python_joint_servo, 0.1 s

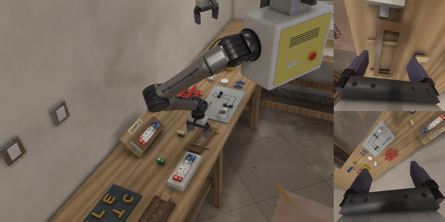R joints 105 8 -85 94 106 -96 88, 444 68 630, 0 0 -100, 0 100 0, 94. L joints 41 51 -104 110 37 -63 17, 266 259 97, -3 7 -100, 89 46 0, 94. Torso joints 600. Base. Camera -789 943 1208, 72 -35 -60, -49 -86 -9
right.servo_j([1.841, 0.134, -1.482, 1.639, 1.848, -1.674, 1.532])
right.gripper.move(0.094)
left.servo_j([0.723, 0.890, -1.813, 1.926, 0.650, -1.101, 0.290])
left.gripper.move(0.094)
torso.move(0.600)
base.move(0.000, 0.000, 0.000)

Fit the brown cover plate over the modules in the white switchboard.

left.servo_j([0.718, 0.879, -1.809, 1.915, 0.645, -1.092, 0.295])
